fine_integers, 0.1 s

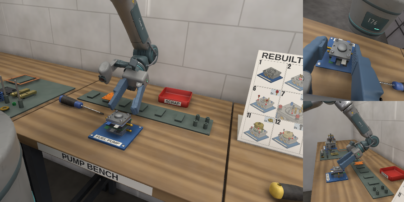R 438 -120 80, -87 5 -50, 4 100 2, 62. Base. Camera -52 -417 372, 85 30 -43, 36 -93 7
43785,-12047,7964,-297,-20935,-505,6202,0,0,0

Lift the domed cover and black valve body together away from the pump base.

43804,-12121,6236,-253,-20926,-370,6202,2,15,2
